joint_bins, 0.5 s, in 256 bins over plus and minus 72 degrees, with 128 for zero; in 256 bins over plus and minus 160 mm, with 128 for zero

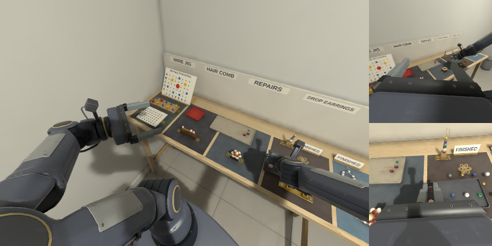R joints -15 43 13 109 60 -30 110, 562 1 65, 71 20 -67, 28 -96 1, 14. L joints 39 -40 -46 126 50 89 59, 183 366 320, 95 -30 -11, -32 -94 -12, 110. Torso joints 482. Base. Camera 27 57 646, 48 49 -73, 71 -70 0

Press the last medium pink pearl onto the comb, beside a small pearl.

113 128 127 121 145 152 97 0 128 128 128 128 128 128 128 255 128 128 128 128
